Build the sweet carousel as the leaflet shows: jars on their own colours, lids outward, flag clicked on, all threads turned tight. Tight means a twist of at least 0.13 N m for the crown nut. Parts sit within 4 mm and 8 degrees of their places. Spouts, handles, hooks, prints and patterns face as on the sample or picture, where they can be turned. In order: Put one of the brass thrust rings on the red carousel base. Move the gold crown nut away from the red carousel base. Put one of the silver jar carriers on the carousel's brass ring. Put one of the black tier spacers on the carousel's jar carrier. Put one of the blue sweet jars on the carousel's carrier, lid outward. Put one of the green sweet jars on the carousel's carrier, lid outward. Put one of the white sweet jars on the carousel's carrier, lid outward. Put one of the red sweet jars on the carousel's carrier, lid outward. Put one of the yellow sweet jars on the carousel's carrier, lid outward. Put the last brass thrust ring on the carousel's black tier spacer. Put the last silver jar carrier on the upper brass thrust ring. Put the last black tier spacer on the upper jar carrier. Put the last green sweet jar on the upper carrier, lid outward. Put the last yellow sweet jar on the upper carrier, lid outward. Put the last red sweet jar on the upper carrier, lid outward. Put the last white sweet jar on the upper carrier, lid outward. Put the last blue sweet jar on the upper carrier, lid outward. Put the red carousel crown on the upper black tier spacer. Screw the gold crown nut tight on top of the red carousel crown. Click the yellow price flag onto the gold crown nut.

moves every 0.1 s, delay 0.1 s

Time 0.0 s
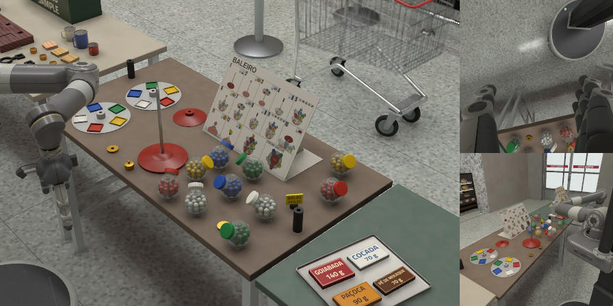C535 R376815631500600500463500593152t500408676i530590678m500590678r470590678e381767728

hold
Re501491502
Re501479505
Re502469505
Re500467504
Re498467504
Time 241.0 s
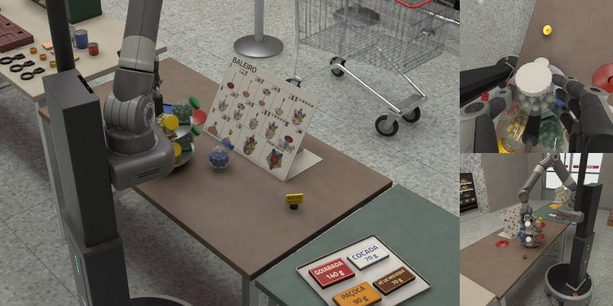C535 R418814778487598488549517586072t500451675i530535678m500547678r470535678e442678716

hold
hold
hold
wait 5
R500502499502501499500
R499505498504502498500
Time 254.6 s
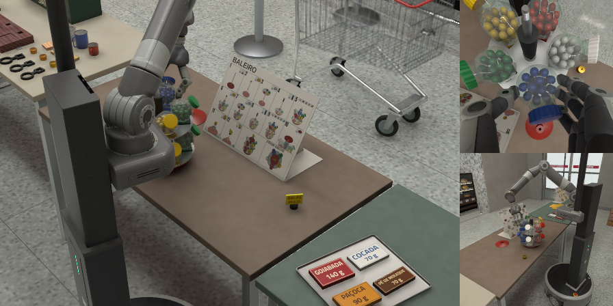C535 R442816791481594471411496546067t500456675i530546678m500546678r470530676e462697729

R500499500500500500500
hold
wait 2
R500500498501500499500
R500503498503501499500
R500505498503501499500
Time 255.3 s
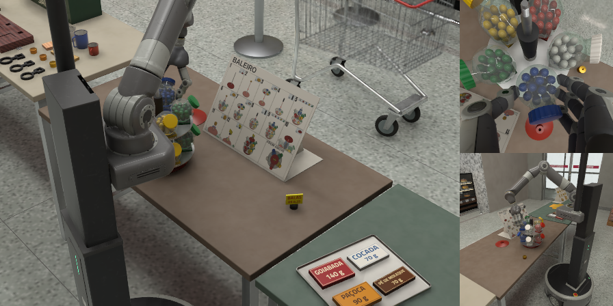C535 R442817791481594471411496546067t500456675i530546678m500546678r470530676e462697729

R500506498
R500505499
R500503500
R500502499
hold
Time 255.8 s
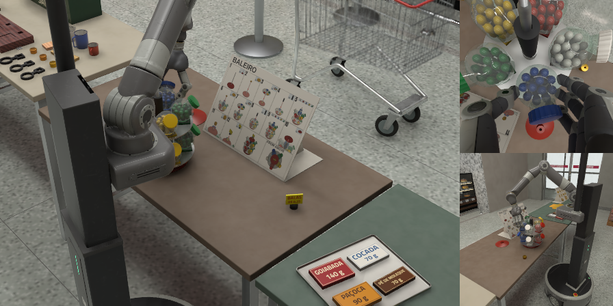C535 R442820791482595474412496547067t500456675i530546678m500546678r470530676e462696729

hold
hold
hold
R498498500500498500500
R496499501500495500500
R496499501500494500500
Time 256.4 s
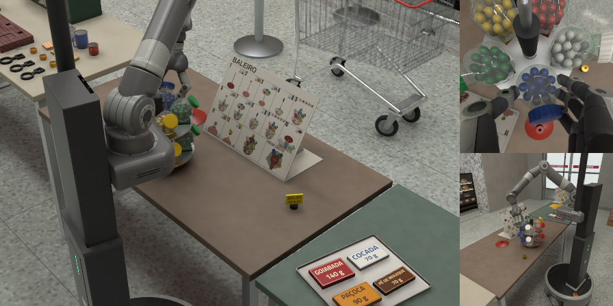C535 R441820791483595474411496545067t500456675i530546678m500546678r470530676e462697729

R496498500500495500500
R497498500
hold
hold
hold
hold
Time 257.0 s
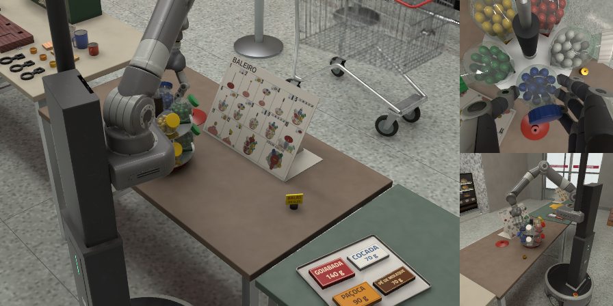C535 R440820791484595473408496540067t500456675i530546678m500546678r470530676e461697730

R500500499t500512498i500490499m500490499
Rt500499500i500499500m500499500
Rt500499500i500501500m500501500r500502500
Rt500498500i500503500m500503500r500503500
Rt500497500i500504500m500504500r500505500
Rt500493500i500508500m500508500r500513501
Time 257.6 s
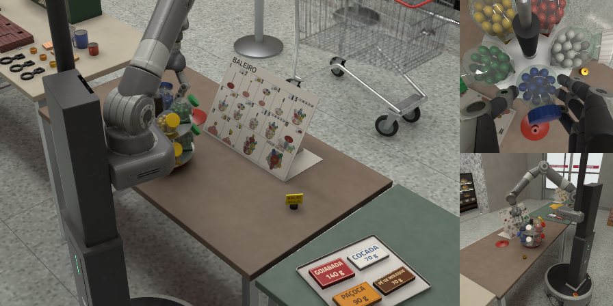C535 R440821791484595473408496540071t500454676i530548678m500548678r470531676e461697730

Rt500490500m500509500r500519502
Rt500493500i500502500m500504500r500516502
Rm500498500r500510501
hold
hold
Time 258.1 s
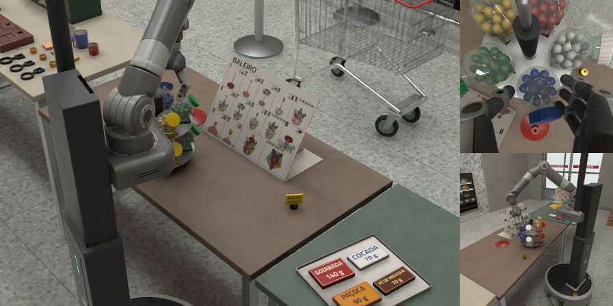C535 R440821791484595473408496540087t500445676i530554678m500556678r470551678e461697730

hold
R500496500r500501500
R500490500
R500482499
R500476499
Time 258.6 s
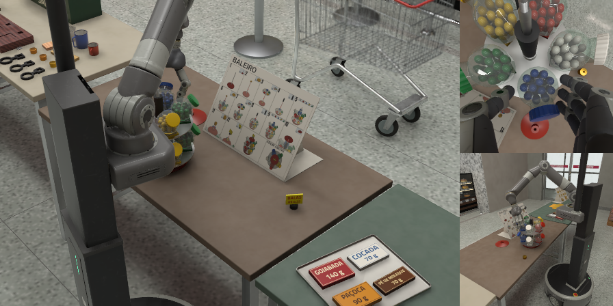C535 R440818791484595473408496540085t500445676i530553678m500553678r470553678e461696729

R500473500
R501473500
R501480500
R500488500
hold
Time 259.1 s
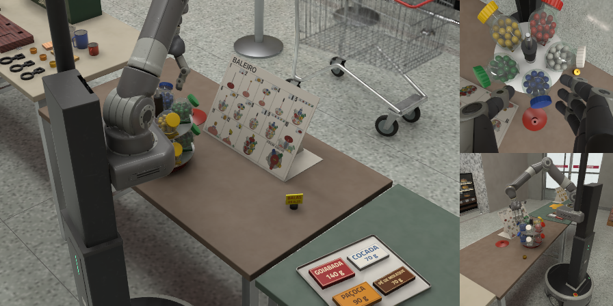C535 R440805791484595473408496540085t500445676i530553678m500553678r470553678e459690724

R500499500
hold
hold
Ri500501500r500501500
Rt500494502i500511501m500505501r500510501
Rt500482504i500528499m500517503r500531499
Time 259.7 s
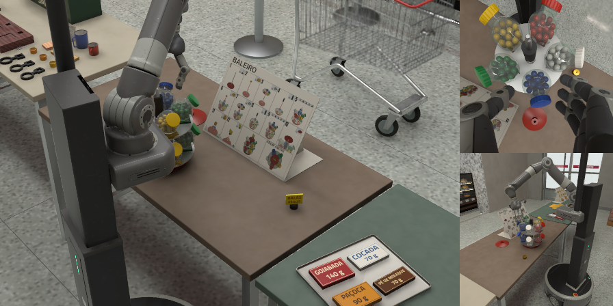C535 R440804791484595473408496540086t500444676i530554679m500554678r470554678e459690724

Rt500473502i500556487m500528501r500556488
Rt500471499i500551484m500530498r500551484
Rt500481498i500535483r500534483
Rt500490498i500515490r500516490
Rt500494498i500510492r500509493
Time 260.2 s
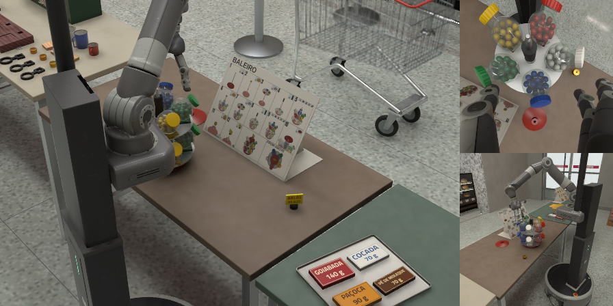C535 R440804791484595473408496540152t500412678i530617663m500589679r470616663e459690724

Rr500506495
R500500500t500502499m500496500
R501503503501501500500t500511500m500488500
R503508508501503500500t500511500
R506516515502505499500t500510499m500490499
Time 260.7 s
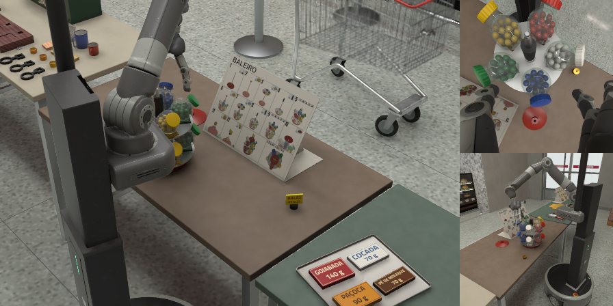C535 R440806793484595474409496542138t500417677i530624657m500579679r470621660e459691725

R508523522504507498500t500508499m500490499
R510530529506509497500t500507499m500489499
R512536535507511496500t500506500m500488500
R513539539506512496500t500507500m500487501
R513539540507512496500t500508500m500487501
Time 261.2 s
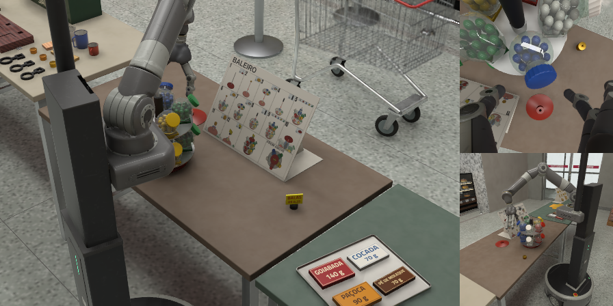C535 R446823810486598485418497557111t500428676i530624657m500562678r470621660e460704736

R513540539507512495500t500508500m500488500
R513539538507512495500t500509500m500489500
R513539539507512495500t500509500m500488500
R512538538507512494500t500510500m500488500
R511532532506510495500t500510500m500488500
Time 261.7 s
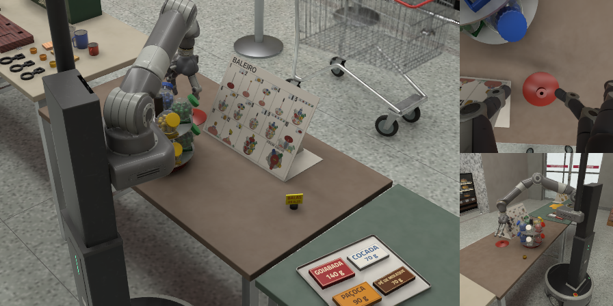C535 R454845831493600498433497574080t500440676i530624657m500543678r470621660e457726748

R509525526505508496500t500510500m500490500
R506518518503505497500t500509500m500494500
R503511511502503498500t500511500m500496500
R501504506t500512500
Rt500512500
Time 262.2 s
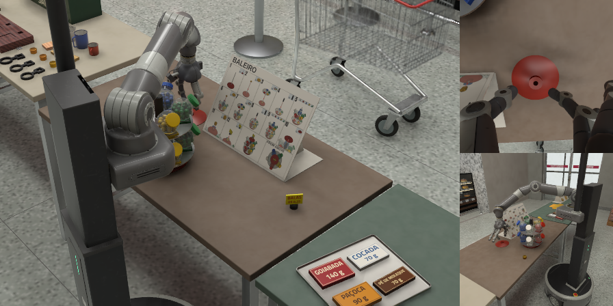C535 R457854840497600502440497580055t500454676i530624657m500533678r470621660e454737752

Rt500501499m500498499
Rt500505498i500498502m500490497r500502498
Rt500504500i500501500m500501500r500503497
Rm500503501
Rt500504500
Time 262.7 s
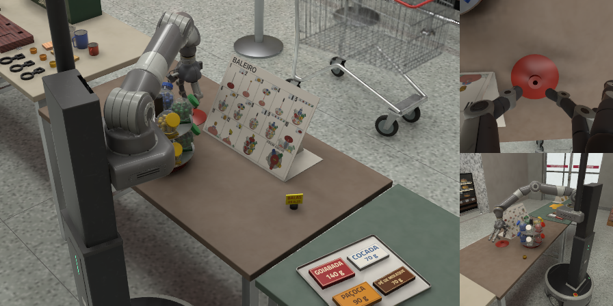C535 R457854840498600502440497580045t500462676i530625657m500530677r470620661e454737752

Rt500504499i500499501m500493498r500503497
R500501499t500502500i500501499m500501500r500505496
R500505499
R500510500
R500514500i500502498
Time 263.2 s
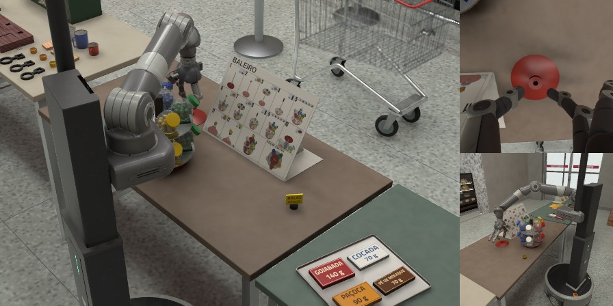C535 R457856840497600502440497580044t500465676i530623658m500532678r470622659e454739752

R500515500r500503497
R499516499
R500515500
R500513500r500503497
R500511500
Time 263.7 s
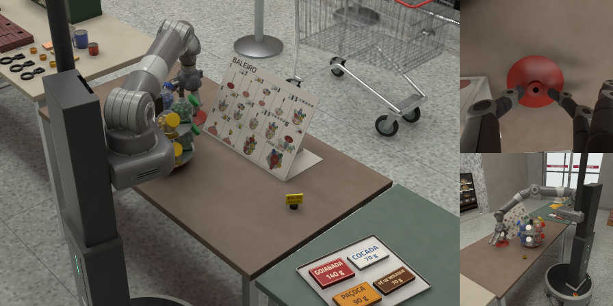C535 R457865840497600502440497580044t500465676i530623659m500533678r470622659e453745753

R500506500
hold
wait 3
Rt500505500i500502498m500495500r500502498
hold
Rt500505500m500495500
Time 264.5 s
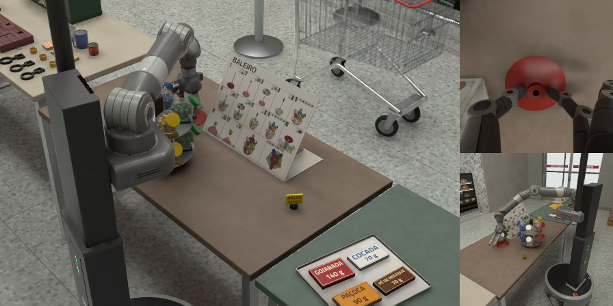C535 R457866840498600502440497580043t500466676i530623659m500532678r470622659e453747754

Rt500505500m500495500r500503497
Rt500505500m500495500
Rt500505500m500501500
Rt500505500m500501500
Rt500504499i500502498m500492498
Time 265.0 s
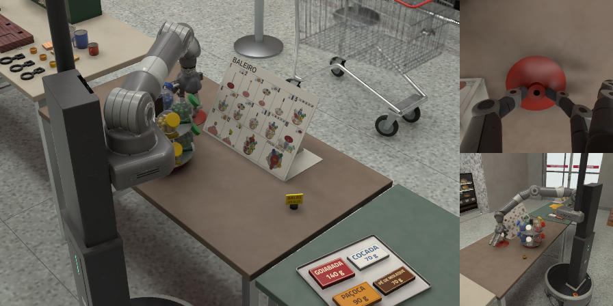C535 R457866840498600502440497580033t500472676i530622659m500528679r470621661e453746754

Rt500512496i500499500m500478493r500501499
Rt500520492i500496503m500465486r500497502
R500498499t500523490i500493505m500463483r500494505
R500493499t500523491i500494504r500493505
R500481499501501500500i500497502m500464484r500495503
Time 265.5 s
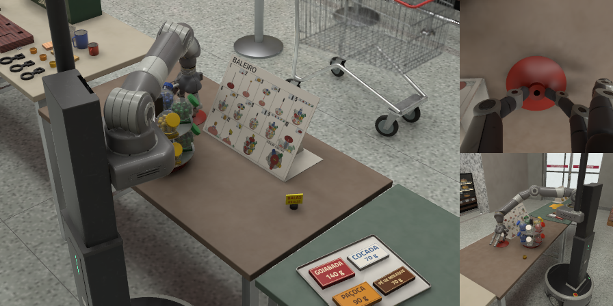C535 R457866840498600502440497580028t500474675i530611668m500525678r470614666e453745753

R499469497i500499500r500496503
R498457494r500493504
R497449490
R497443488i500504497r500497502
R497441487r500496502
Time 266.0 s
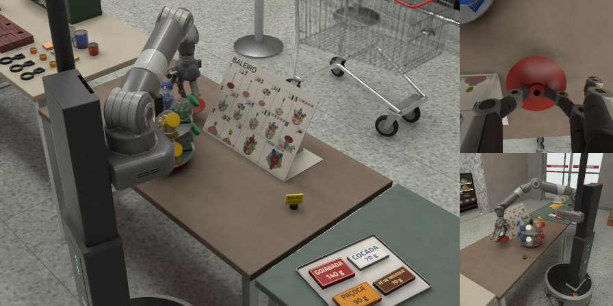C535 R456845837498600504441496580028t500474675i530603674m500525678r470604672e454723748

R496441487
R496442486
R496442485r500497501
R494443482r500497501
R492446477r500496501
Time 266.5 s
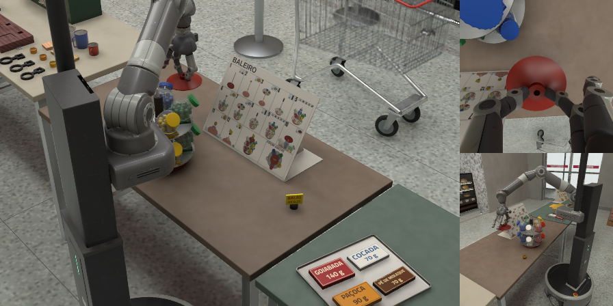C535 R454816830498600504441496580028t500474675i530602674m500525678r470600674e453704738

R491449471r500496502
R490454464
R488460458
R486467453
R484475449
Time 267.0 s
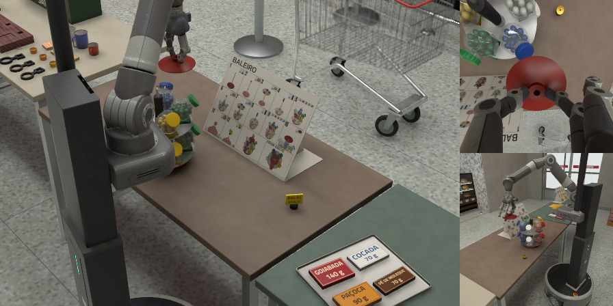C535 R448788810498600504441496580027t500474675i530602674m500525678r470595676e448678714

R483483446
R483488444
R483490445
R484491448
R487495456
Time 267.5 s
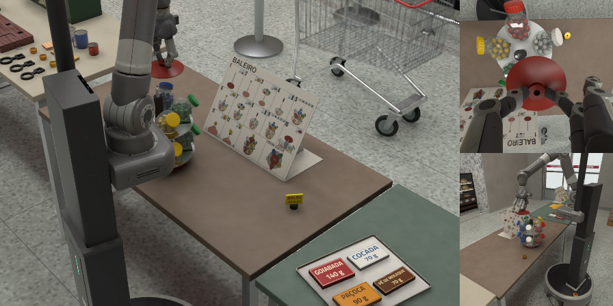C535 R438780780498600504441496580027t500474675i530602674m500525678r470595677e437664688

R490501466
R494506479
R497510491
R499508498
R500504500
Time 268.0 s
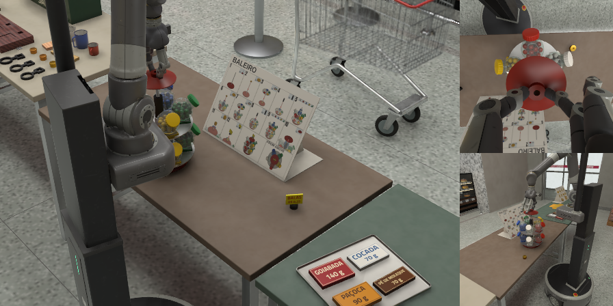C535 R435782767498600504441496580027t500474675i530602674m500525678r470595677e433661681

R500500499499500500500
hold
hold
hold
R501504500
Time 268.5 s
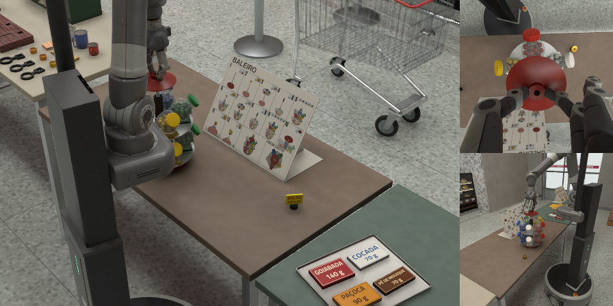C535 R434783767498600502441497580027t500474675i530602674m500525678r470595677e434662682

R501509500499500500500
R501511499
R500511500
R500510500
R500510499
